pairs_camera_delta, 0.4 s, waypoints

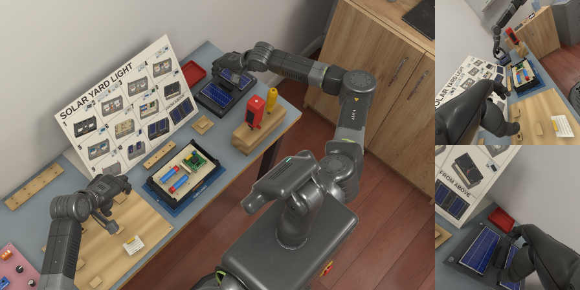R 30 -216 1829, -6 50 86, -77 -57 28, 67, tips 15 6 124, 24 88 125, 6 88 125, -10 40 66, -21 40 59. L -271 151 1472, 1 40 92, -52 78 -34, 60, tips 15 -9 125, 24 -84 126, 7 -84 125, -10 -40 66, -22 -39 60. Base. Camera 2347, 6 -50 -86

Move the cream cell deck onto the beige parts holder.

R: position x=+1 y=-26 z=-80 rotation rx=+0.0 ry=-0.1 rz=+0.0 grip=+1 thumb thumb_x=+0 thumb_y=+0 thumb_z=+0 index index_x=+0 index_y=+1 index_z=+0 middle middle_x=+0 middle_y=+0 middle_z=+0 ring ring_x=+0 ring_y=+0 ring_z=+0 little little_x=+0 little_y=+0 little_z=+0 | L: position x=+62 y=-38 z=+54 rotation rx=+0.7 ry=+0.3 rz=-0.1 grip=-34 thumb thumb_x=+0 thumb_y=-17 thumb_z=+0 index index_x=+0 index_y=+21 index_z=+0 middle middle_x=+0 middle_y=+20 middle_z=+0 ring ring_x=+0 ring_y=+0 ring_z=+0 little little_x=+1 little_y=+0 little_z=-1 | base forward=+1 left=-1 turn_left=+0.0
